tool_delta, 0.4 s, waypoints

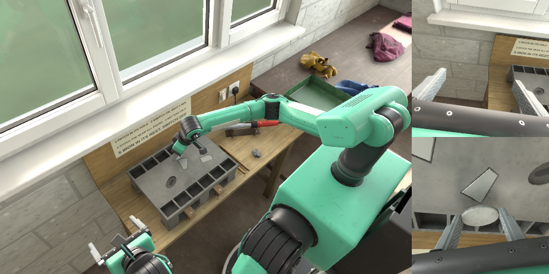R -96 994 750, -30 95 10, -44 -4 -90, 61. L -226 747 291, -62 43 65, 74 7 67, 110. Base. Camera 1155, 2 76 65, 100 -3 0

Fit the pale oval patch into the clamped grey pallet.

R496588509502517494495 L500500500
